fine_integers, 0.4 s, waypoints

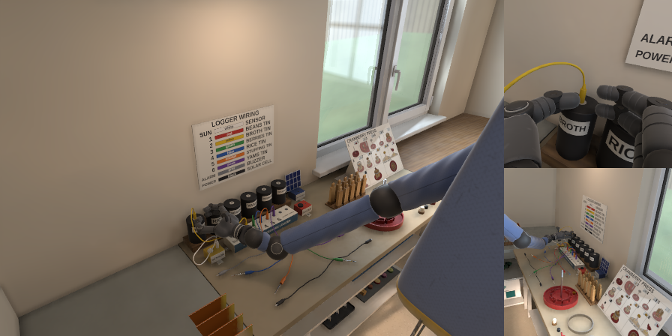R 958 282 156, 90 43 3, 42 -90 13, 23, tips 0 -23 158, 15 22 160, -15 22 160. Base. Camera -91 650 937, 76 -45 -46, -52 -85 -3
95759,28238,15625,-19617,-5756,-20857,2280,0,-2329,15839,1517,2186,16008,-1517,2217,16028,0,0,0

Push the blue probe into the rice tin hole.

93828,24041,15843,-19609,-5807,-20864,2285,0,-2354,15896,1517,2228,16008,-1517,2167,16069,0,9,4
